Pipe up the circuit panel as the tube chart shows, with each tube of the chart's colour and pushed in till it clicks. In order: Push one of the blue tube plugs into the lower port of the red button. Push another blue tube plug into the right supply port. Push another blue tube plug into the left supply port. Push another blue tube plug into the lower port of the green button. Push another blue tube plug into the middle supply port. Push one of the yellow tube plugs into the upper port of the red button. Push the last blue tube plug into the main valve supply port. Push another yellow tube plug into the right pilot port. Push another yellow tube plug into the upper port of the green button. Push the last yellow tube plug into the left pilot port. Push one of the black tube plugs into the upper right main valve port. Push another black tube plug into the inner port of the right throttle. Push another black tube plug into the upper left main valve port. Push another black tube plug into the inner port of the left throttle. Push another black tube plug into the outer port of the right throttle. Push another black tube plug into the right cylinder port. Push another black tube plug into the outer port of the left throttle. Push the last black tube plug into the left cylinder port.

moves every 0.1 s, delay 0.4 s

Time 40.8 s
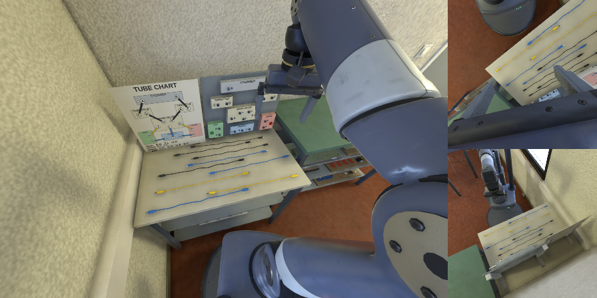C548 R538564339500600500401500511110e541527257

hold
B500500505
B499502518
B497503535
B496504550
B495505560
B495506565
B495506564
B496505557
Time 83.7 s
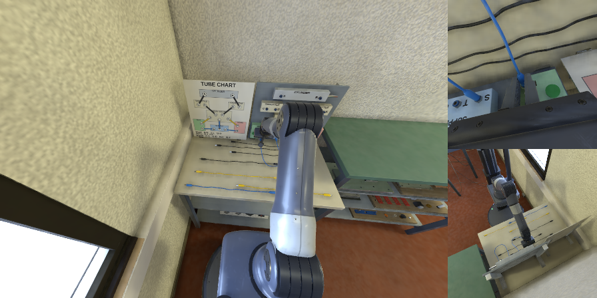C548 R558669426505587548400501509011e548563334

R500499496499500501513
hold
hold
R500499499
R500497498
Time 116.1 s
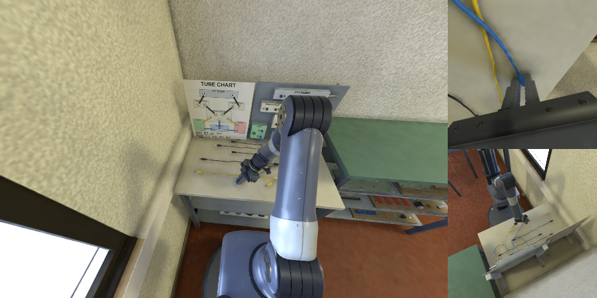C549 R519681355451586487526500404011e545554326

R543473528500529500500
R550474533500534500500
R552474534500536500500
R553474535501536500500
R553474534501535499500
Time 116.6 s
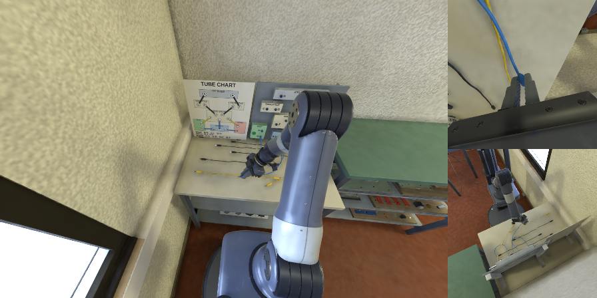C549 R526670360450587495509500400011e549547318

R554474534500536499500
R553474534500536500500
R554475535501536500500
R553476534501535500500
R550480532500534500500
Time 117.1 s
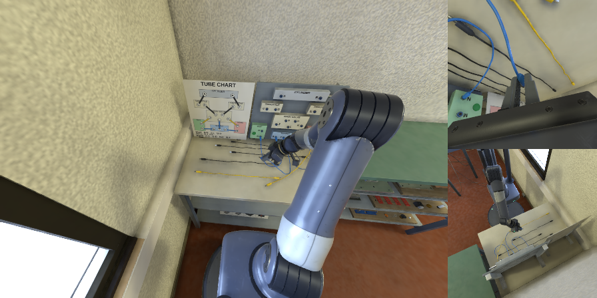C549 R554656378458586527446500416011e559543309

R548485530500533499500
R543493527501530499500
R538498524501525499500
R527501517500518500500
R517501510500512500500
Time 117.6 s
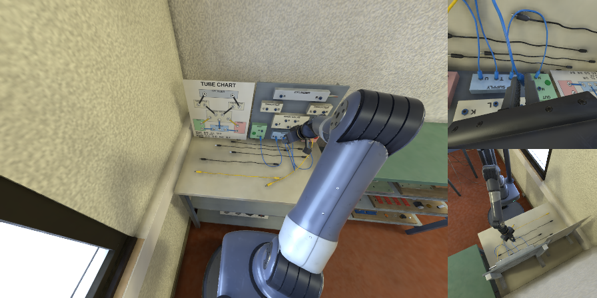C549 R583643397483586547406499467011e563543308

R507501504500506499500
hold
hold
R500499499
hold
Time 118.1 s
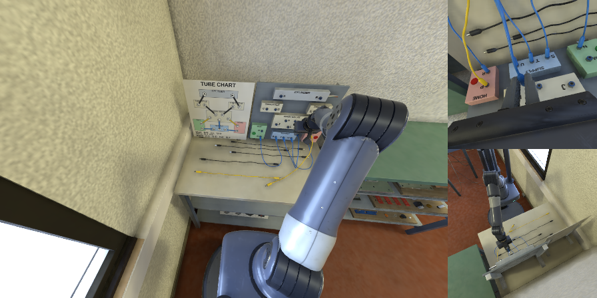C549 R601641408504586550400500508011e566547313

R497501501
R492503505
R486505510
R483507513501500500500
R485506514
R492504512
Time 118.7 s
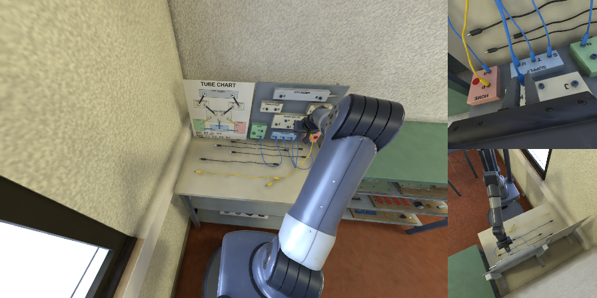C549 R600642409505586550400500509011e566548314

R497501510
R500499509
R501499509
R501499508
R501499509
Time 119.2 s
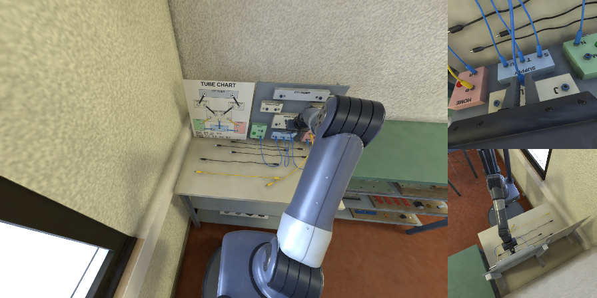C549 R594645416505586551400501509011e564551318

R501499511
R501500512
R501500513
R501500511
hold
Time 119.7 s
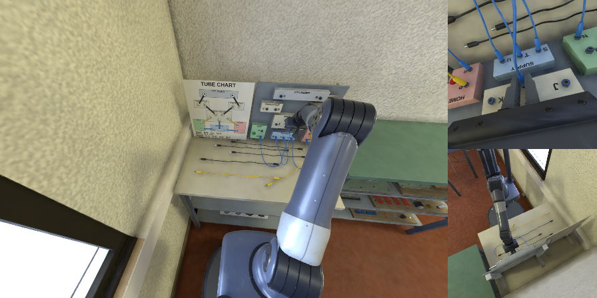C548 R594645421505586550400500509011e564554322

hold
R501499503
R501499498
R501499497
hold
hold
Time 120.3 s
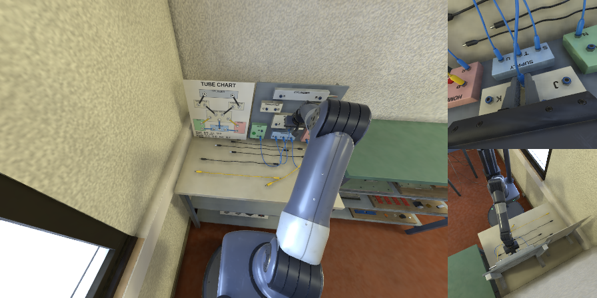C548 R595645423505587549400500509011e565556324

R500498498500500500513
hold
hold
R500499498
R500497497
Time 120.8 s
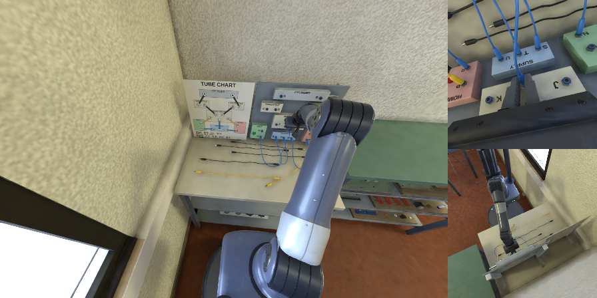C549 R595645422505586551400500509011e564555322

R500492495
R499485487
R498478476
R495476465500496500500
R491480456500489500500
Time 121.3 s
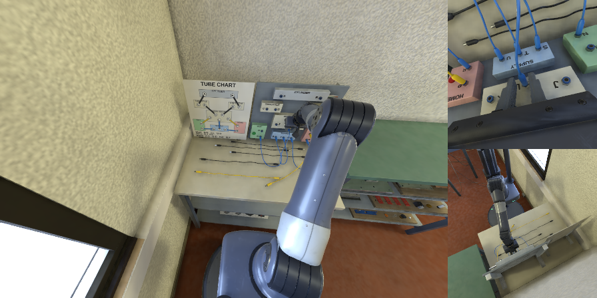C549 R595644421505586551400500509024e564554322

R486485452500480500500
R481489452499471500500
R478492453499465500500
R478494454499463501500
R478495454500463501500
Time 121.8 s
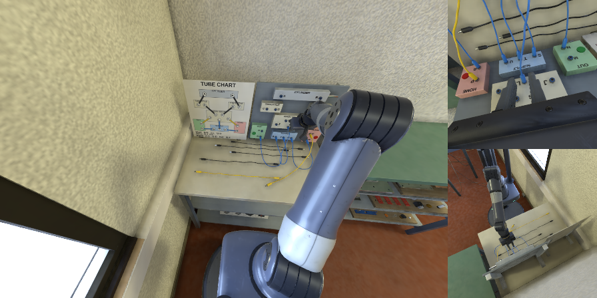C549 R592634404499586551400501498024e562543309

R478496455500463500500
R478502459499463500500
R479514465499462500500
R480526470499462500500
R481536476499463500500
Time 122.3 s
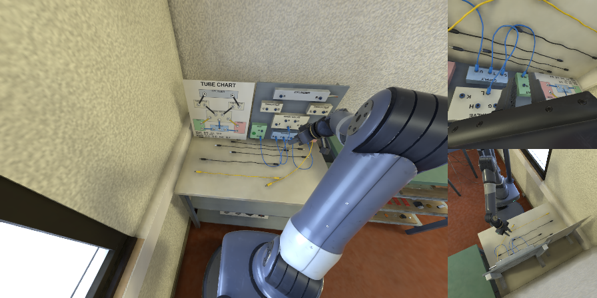C549 R580630379469586541421501438024e561536295

R481541479499463500500
R481543479499462500500
R482543478500465500500
R484542477500468500500
R487536479500473500500
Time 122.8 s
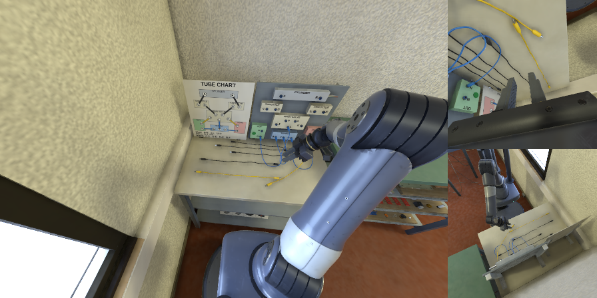C548 R569643363451587511479500402024e563538299

R491527485500481500500
R495515491500490499500
hold
hold
hold
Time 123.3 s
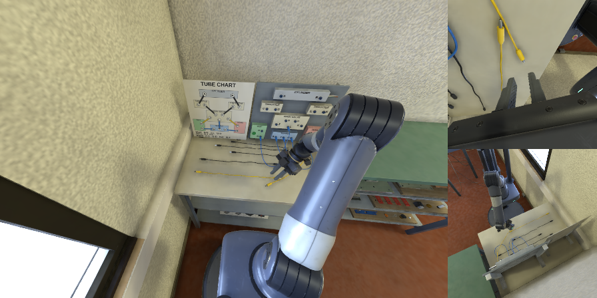C549 R561664352453586482537500407024e566547313

R500507500
R500516500500499500500
R500522500
R500524500501499500500
R500521500
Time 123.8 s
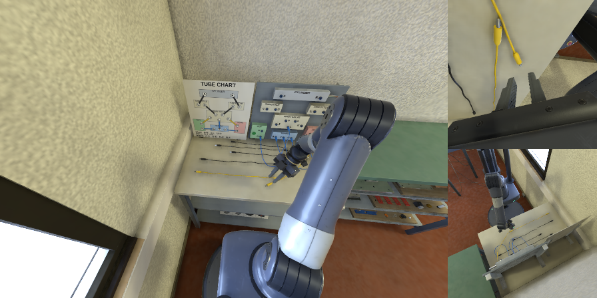C549 R560667351455587479542500409024e565549316

R500516500
R500511499500500500500
R500507499
hold
hold
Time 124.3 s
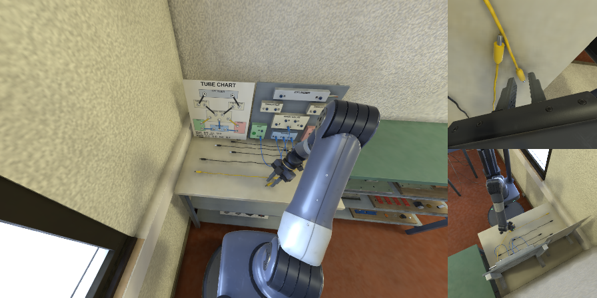C549 R560679351455587479543500410024e568556322

R501500500500500500494
R501499500500500500476
hold
hold
R500499499
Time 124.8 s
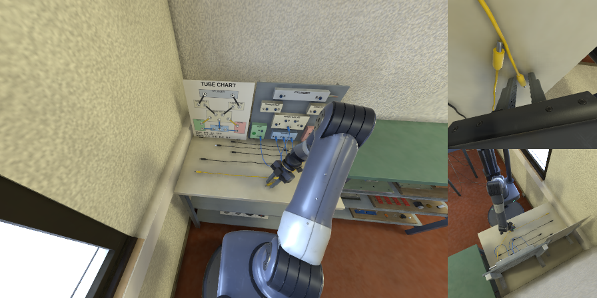C549 R560681351455587478543500410024e569558324

R500498499
R500494499
R501488500500501500500
R504477503500504500500
R508465507500508500500
R514455514500515500500
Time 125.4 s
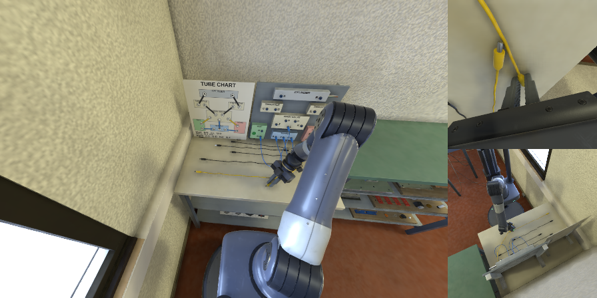C549 R560681351455587478543500410011e568557324

R520449519500521501500
R524447523500525501500
R526448525500528500500
R528458527500530500500
R530469529500531501500
